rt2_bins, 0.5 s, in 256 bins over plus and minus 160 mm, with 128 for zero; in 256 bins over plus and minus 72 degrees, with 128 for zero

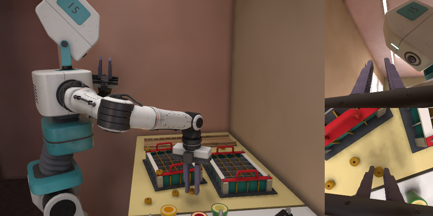R 368 -496 866, 1 0 -100, 55 -84 0, 25. L 233 -27 1330, -14 -65 74, -92 36 14, 30. Base. Camera -130 -1144 1347, 50 84 -21, 86 -51 -3

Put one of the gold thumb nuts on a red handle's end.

0 155 121 175 128 129 162 254 128 128 128 128 128 128 195 128 128 128
